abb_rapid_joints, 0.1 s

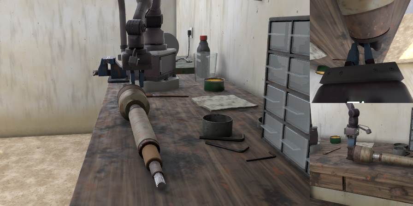R joints 57 48 -19 96 18 44 -29, 134 -406 981, -5 7 -100, -83 -56 0, 17. Camera 626 -1290 1169, -42 87 -25, 90 43 -2
MoveAbsJ [57.2,48.2,-18.9,95.5,18.3,44.2,-28.6], vmax, fine, tool0;
g_MoveTo 16.7;

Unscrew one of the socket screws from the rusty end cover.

MoveAbsJ [52.3,48.7,-22.4,96.6,15.6,42.1,-24.4], vmax, fine, tool0;
g_MoveTo 0.0;
